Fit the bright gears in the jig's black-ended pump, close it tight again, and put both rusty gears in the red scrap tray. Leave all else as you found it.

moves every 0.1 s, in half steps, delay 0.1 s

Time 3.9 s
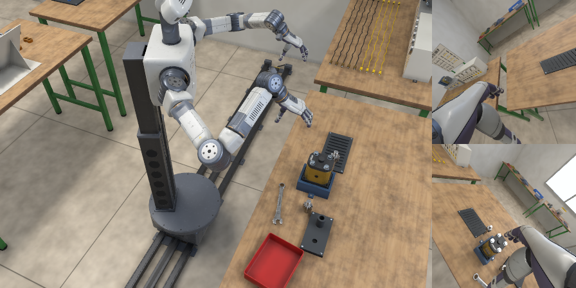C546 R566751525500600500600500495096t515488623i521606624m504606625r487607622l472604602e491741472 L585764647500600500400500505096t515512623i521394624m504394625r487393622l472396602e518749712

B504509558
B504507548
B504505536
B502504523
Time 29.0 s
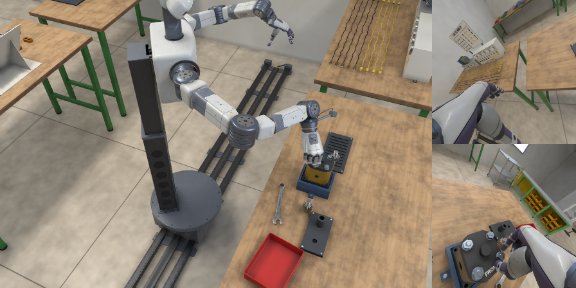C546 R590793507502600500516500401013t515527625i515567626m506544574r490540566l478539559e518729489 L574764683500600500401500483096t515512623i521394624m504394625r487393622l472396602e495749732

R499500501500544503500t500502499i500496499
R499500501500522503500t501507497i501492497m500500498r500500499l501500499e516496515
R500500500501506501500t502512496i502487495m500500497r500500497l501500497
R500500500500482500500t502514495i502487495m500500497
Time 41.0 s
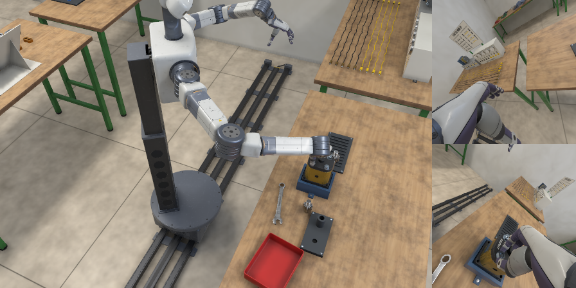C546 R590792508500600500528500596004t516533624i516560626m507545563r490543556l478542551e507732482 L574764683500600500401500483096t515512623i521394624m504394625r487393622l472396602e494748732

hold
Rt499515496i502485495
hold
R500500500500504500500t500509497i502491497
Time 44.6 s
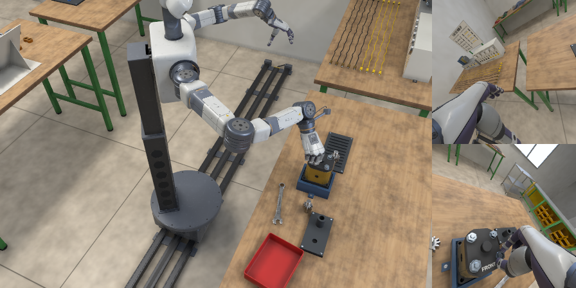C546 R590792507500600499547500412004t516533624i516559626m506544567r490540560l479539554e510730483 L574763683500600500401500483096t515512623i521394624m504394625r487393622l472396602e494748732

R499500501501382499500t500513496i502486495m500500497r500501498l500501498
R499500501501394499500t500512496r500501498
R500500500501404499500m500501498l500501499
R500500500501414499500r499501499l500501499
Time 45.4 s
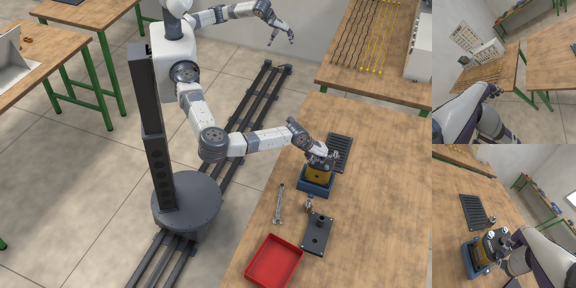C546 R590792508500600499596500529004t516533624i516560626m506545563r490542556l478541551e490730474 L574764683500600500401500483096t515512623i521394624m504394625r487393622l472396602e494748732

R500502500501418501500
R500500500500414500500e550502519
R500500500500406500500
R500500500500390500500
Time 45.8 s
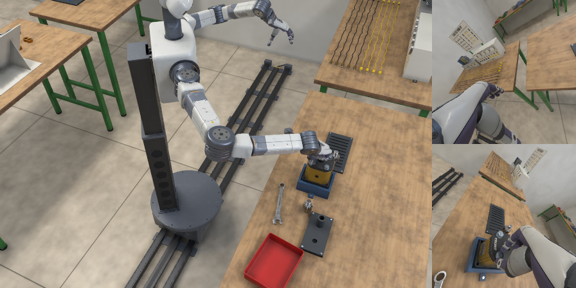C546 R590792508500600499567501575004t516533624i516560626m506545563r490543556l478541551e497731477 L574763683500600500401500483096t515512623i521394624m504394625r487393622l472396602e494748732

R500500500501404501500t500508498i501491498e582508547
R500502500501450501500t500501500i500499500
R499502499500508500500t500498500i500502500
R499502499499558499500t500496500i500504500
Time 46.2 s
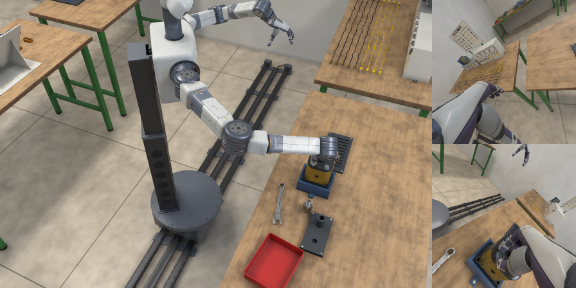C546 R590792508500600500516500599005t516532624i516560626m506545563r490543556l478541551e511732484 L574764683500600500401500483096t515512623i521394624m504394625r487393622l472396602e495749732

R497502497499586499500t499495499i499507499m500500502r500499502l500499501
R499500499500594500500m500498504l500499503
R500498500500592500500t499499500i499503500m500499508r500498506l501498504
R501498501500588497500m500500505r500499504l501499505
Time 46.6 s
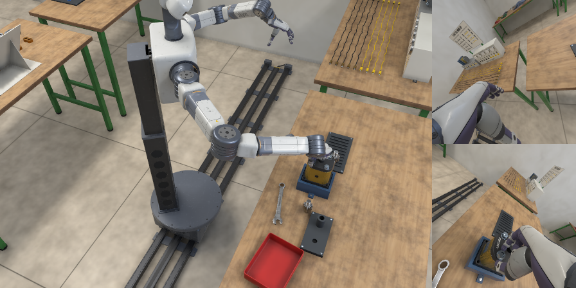C546 R590792507499600500558501581013t516527624i515566625m507544565r490542558l478541552e499731478 L574763683500600500401500483096t515512623i521394624m504394625r487393622l472396602e495749732

R500500503500584497500i500499500m500500503l501500503
R499498501501580499500m500500502r500500502l500500502
R500498500500578500500l500500502
R501500499500580500500m500500502r500500502
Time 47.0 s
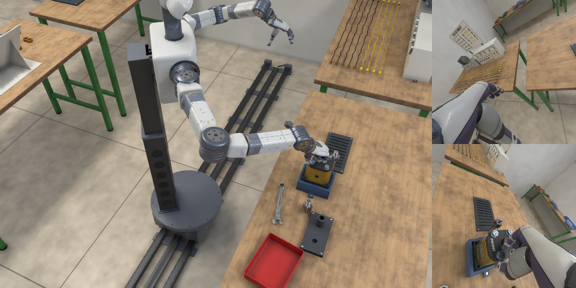C546 R590792508500600500593501536013t515527624i515567625m507544570r490541562l478540557e491730474 L574764683500600500401500483096t515512623i521394624m504394625r487393622l472396602e495749732

R501500501500582500500m500500502r500500502l501500502
R501500501499586499500m500500502r500500502e528496507
R501500501499598499500m499500502r500500502
R501500499500612500500
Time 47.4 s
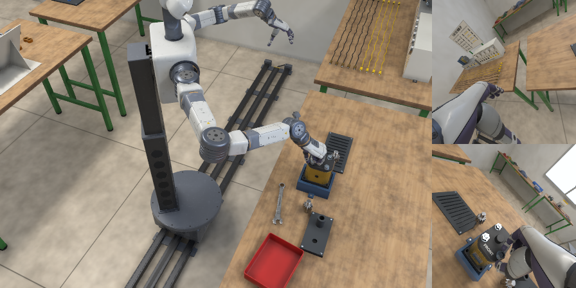C546 R590792508499600500598501482013t515527624i515567625m507543573r490540565l479539559e492730475 L574763683500600500401500483096t515512623i521394624m504394625r487393622l472396602e495749732

R500502500500622500500m500500501e588498539
R500502500499628501500
R503500500499628501500
R501500501500626503500t500505500i500495500e598502568
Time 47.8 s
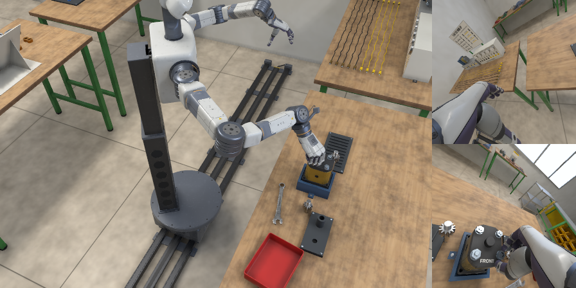C546 R590792507501600501556500417013t515527624i515567625m506543574r490540566l479539559e507730482 L574764683500600500401500483096t515512623i521394624m504394625r487393622l472396602e495749732

R499500501500608503500
R499498501498584504500t500505500i501495500
R496500501498556504500t500504500i501495500
R499500501500534503500t500504499i500495499m500500499r500500499
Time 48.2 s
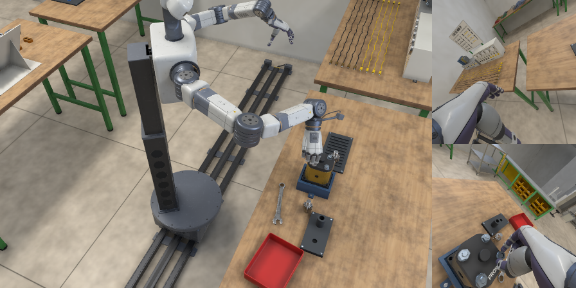C546 R590792508501600500486500401006t515531625i515562626m507543574r490540566l479539559e522731493 L574764683500600500401500483096t515512623i521394624m504394625r487393622l472396602e495749732

Rt501509497i501490497m500500497r500500497l500500498
R499502501500506500500t502513495i502487495
Rm500500497r500500497l501500497
Rt502515495i502486495m500500497r500500497
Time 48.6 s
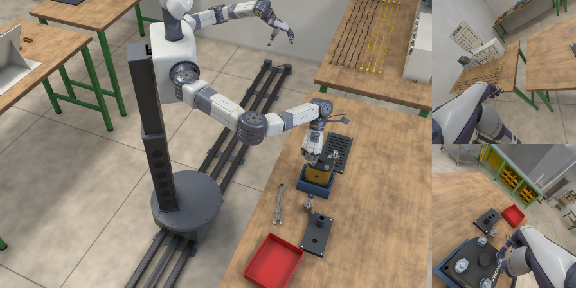C546 R590792508500600500471500404004t515533624i516560625m507543572r490540564l479539558e525732495 L574764683500600500401500483096t515512623i521394624m504394625r487393622l472396602e495749732

R500500500t501514496m500500497l501501498
R500500500500498500500m500500497r500500497l500500498
R500500500500494500500
R500500500500480500500t502514496m500500497r500501497l500500498
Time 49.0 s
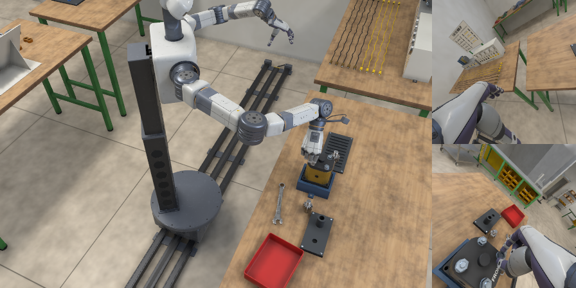C546 R590792508500600500471500404004t515533624i516560625m507544569r490540561l479540555e525732495 L574764683500600500401500483096t515512623i521394624m504394625r487393622l472396602e495749732

R500500500500454500500
R499500499501424501500m500500497r500501498l500501498
R499500499501398501500e434484443
R500500497500380500500
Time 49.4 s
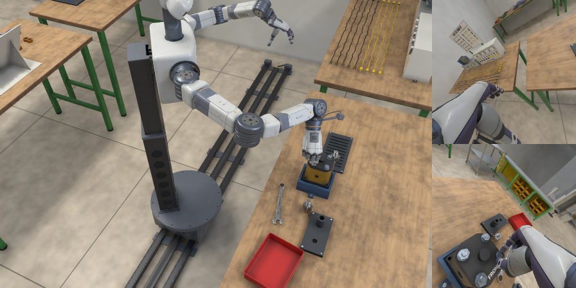C546 R590792508500600500499500400003t516534624i516560625m507544565r490541558l478540553e520731491 L574764683500600500401500483096t515512623i521394624m504394625r487393622l472396602e495749732

R500500500501374499500m500501498r500501499l500501499
R500500500501374499500
R500500500501380499500
R500500500501388499500
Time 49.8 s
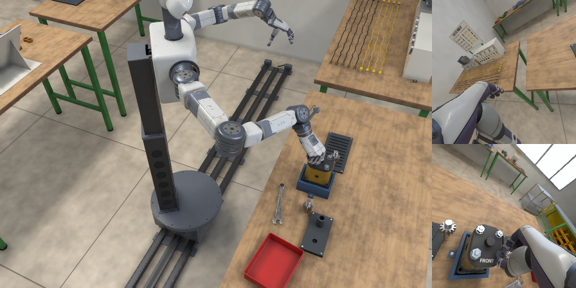C546 R590792508499600500566500425004t516534624i516560625m507544563r490542557l478541551e503730479 L574764683500600500401500483096t515512623i521394624m504394625r487393622l472396602e495749732

R500500500501400499500
R500500500501410499500
R500500500501418499500t499513496r500501499
R500500500503420500500
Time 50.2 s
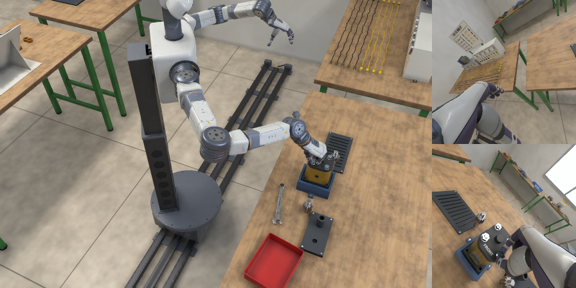C546 R590792508499600499600500496004t516534624i515561625m507545562r490542556l478541551e491730474 L574764683500600500401500483096t515512623i521394624m504394625r487393622l472396602e495749732

R500500500503422500500
R500498500501424501500
R500498500500420500500
R500498500500414500500e546498517
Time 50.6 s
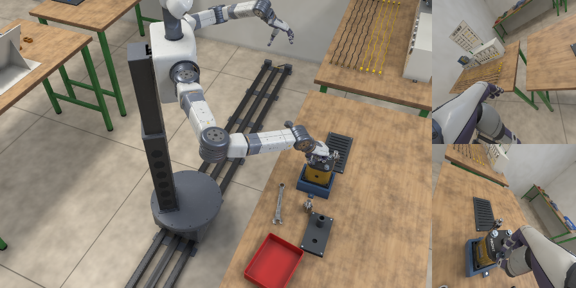C546 R590792508500600499588501548004t516534624i515561625m507545562r490543556l478542551e492730475 L574764683500600500401500483096t515512623i521394624m504394625r487393622l472396602e495749732

R500496500501410499500
R500498500500398500500
R501498501500390500500e597510552
R501496501500422500500
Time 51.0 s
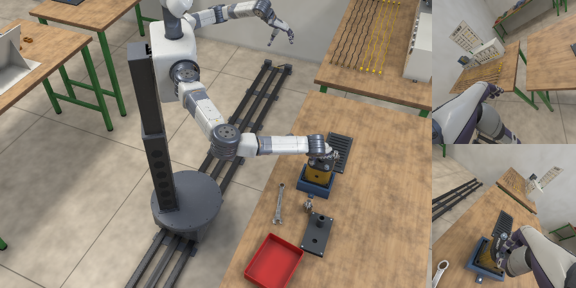C546 R590792508500600499544500590004t515534624i515561625m507545562r490543556l478542551e503731479 L574764683500600500401500483096t515512623i521394624m504394625r487393622l472396602e494748732

R501494501500464500500
R499494499
R499492499
R500488500
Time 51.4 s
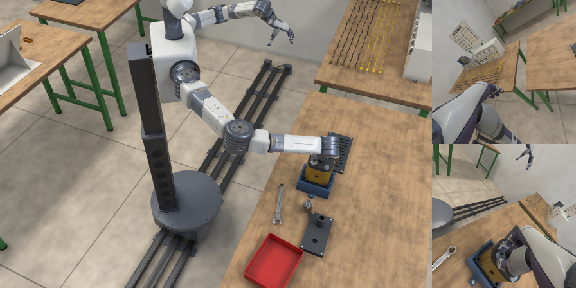C546 R590791508500600500510500600004t515534624i516560625m507545562r490543556l478542551e512732485 L574764683500600500401500483096t515512623i521394624m504394625r487393622l472396602e494748732

R501484501
R501488499
hold
R499500499
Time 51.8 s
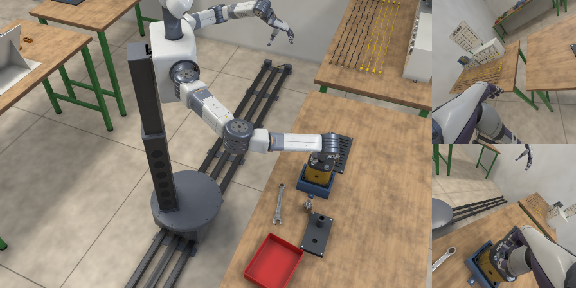C546 R590789508500600500510500599004t515534624i516560625m507545562r490543556l478542551e512731484 L574764683500600500401500483096t515512623i521394624m504394625r487393622l472396602e494748732

hold
hold
R490494509500510500500
R475488520500524500500
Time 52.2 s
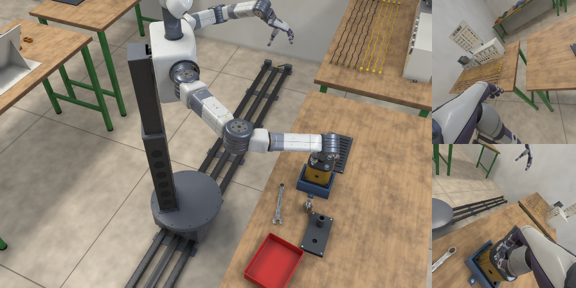C546 R590788508500600500510500599004t515534624i516560625m507545562r490543556l478542551e512731484 L574764683500600500401500483096t515512623i521394624m504394625r487393622l472396602e494748732

R452496536500546500500
R434510550500562500500t502514495
R426526555500572500500
R431534555501576499500
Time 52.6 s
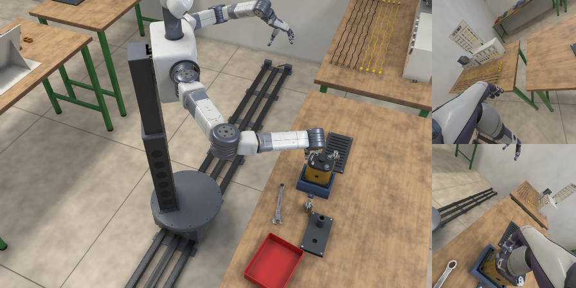C546 R582788514500600499537501593004t515534624i516560625m507545562r490543556l478542551e497730477 L574764683500600500401500483096t515512623i521394624m504394625r487393622l472396602e494748732

R443544547501574499500
R462550535501568499500
R474556524503562500500
R480560516503562500500
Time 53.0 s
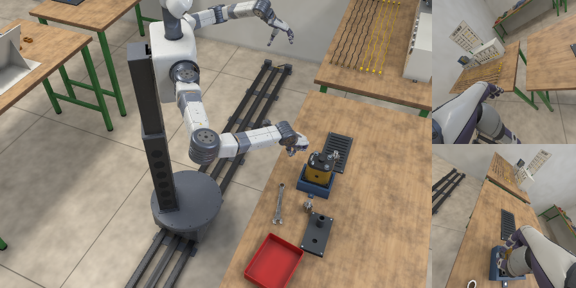C546 R571796523500600499576501564004t515534624i516560625m507545562r490543556l478542551e482730472 L574763683500600500401500483096t515512623i521394624m504394625r487393622l472396602e494748732

R487566509500560500500
R493574507500562500500
R498580504500564500500
R501588501499568499500
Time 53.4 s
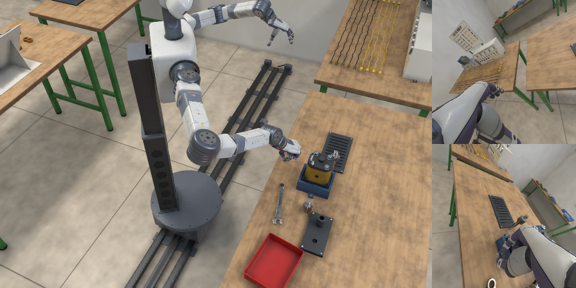C546 R568809525499600500596501528004t515534624i516560625m507545562r490543556l478542551e483731472 L574763683500600500401500483096t515512623i521394624m504394625r487393622l472396602e494748732

R503588500499564499500e564526520
R503578500500548497500e557524521
R503562497500528497500
R500550497
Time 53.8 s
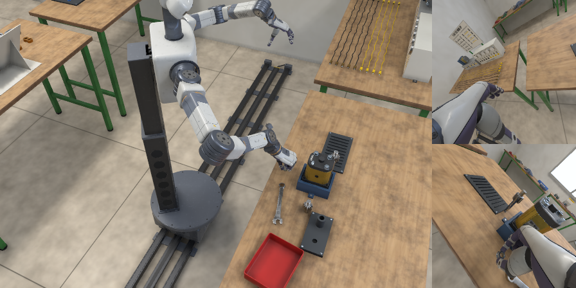C546 R568826526500600500599500488004t515534624i516560625m507545562r490543556l478542551e494735476 L574764683500600500401500483096t515512623i521394624m504394625r487393622l472396602e495749732

R499538499
R500522500
Rt501510497i501490497
R500502500t500503499i500497499
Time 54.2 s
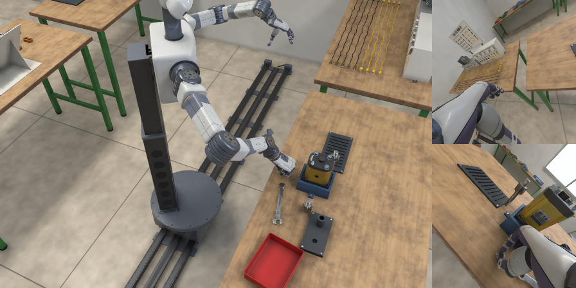C546 R568834526500600500599500483004t515534624i516560625m507545562r490543556l478542551e498738478 L574763683500600500401500483096t515512623i521394624m504394625r487393622l472396602e495749732

Rt500499500i500501500
Rt500497500i499504500
Rt500497500i499505500
Rt500497500
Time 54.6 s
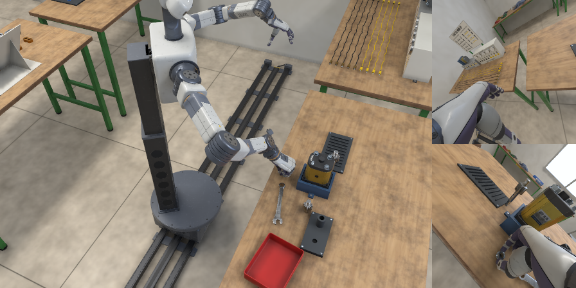C546 R568834526500600500599500483007t515531624i515562625m507545562r490543556l478542551e498738478 L574764683500600500401500483096t515512623i521394624m504394625r487393622l472396602e495749732

Ri500503500
Ri500503500
hold
Rt501498500
Ri500501501
hold
Rt500501500i500501500m499499512r500497510l501498508
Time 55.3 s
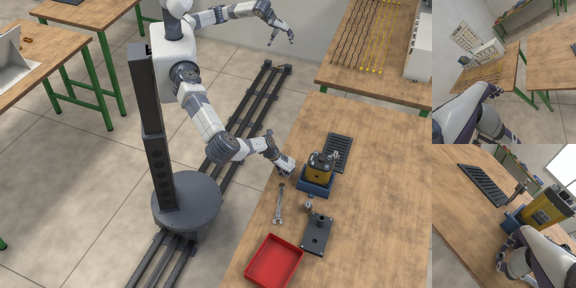C546 R568834526500600500599500483012t515528624i515566625m507545562r490543556l478542551e498738478 L574764683500600500401500483096t515512623i521394624m504394625r487393622l472396602e495749732

Rt499500500i500501500m499499508r500498507l501498506
R500488500
R500464500m500500502r500500502l500500502
R503430500500518500500m500500503
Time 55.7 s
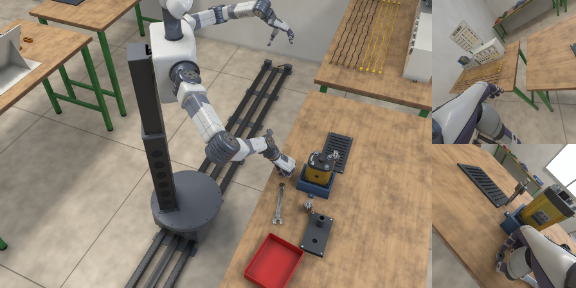C546 R567834526500600500599500483012t515528624i515566625m506544570r490541563l479539557e498738478 L574764683500600500401500483096t515512623i521394624m504394625r487393622l472396602e495749732

R503404500500546500500r500500502l500500502
R501390501500566500500m500500502r500500502
R501382501500574500500
R507384499499578501500e543480517
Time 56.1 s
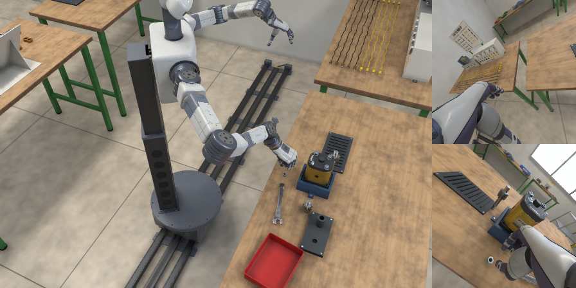C546 R568817525501600500591500459012t515528624i515567625m506543573r490540565l479539559e496735476 L574763683500600500401500483096t515512623i521394624m504394625r487393622l472396602e495749732

R519386497499584501500
R543398490499592501500
R569420483500596503500
R593446477500594503500
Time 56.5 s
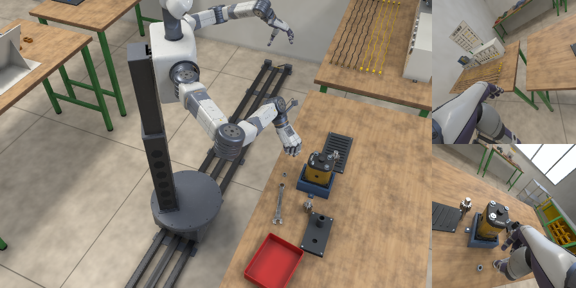C546 R571795524501600500555500416012t515528624i515567625m506543574r490540566l479539559e506732481 L574763683500600500401500483096t515512623i521394624m504394625r487393622l472396602e495749732

R610466475499588501500
R612484474499578501500e595496589
R604492475499570499500
R590494477499560499500
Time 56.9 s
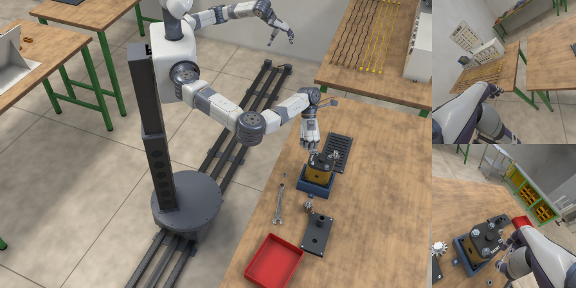C546 R588787520500600500504500400012t515528624i515567625m506543574r490540566l479539559e526731496 L574764683500600500401500483096t515512623i521394624m504394625r487393622l472396602e495749732

R574496480499550499500
R554498485499536499500
R534500490499522499500
R517500495499512499500
